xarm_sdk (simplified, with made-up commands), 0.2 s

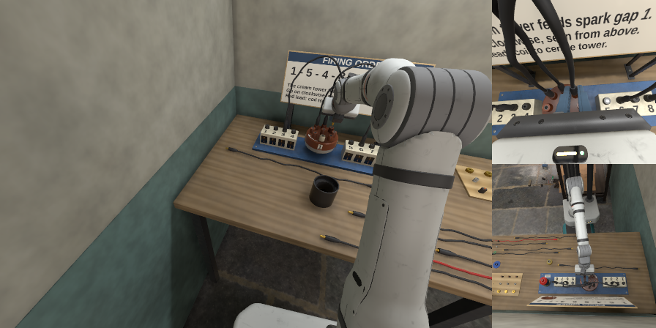R 783 -15 164, 65 -8 -76, -12 -99 0, 13. Base. Camera 5 167 599, 72 15 -68, 21 -98 0
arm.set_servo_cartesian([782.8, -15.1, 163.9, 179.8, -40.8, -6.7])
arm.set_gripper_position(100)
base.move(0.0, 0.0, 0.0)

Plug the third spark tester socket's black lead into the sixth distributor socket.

arm.set_servo_cartesian([784.1, -15.9, 158.6, 180.0, -41.3, -6.8])
arm.set_gripper_position(0)
base.move(-0.1, 0.0, 0.0)
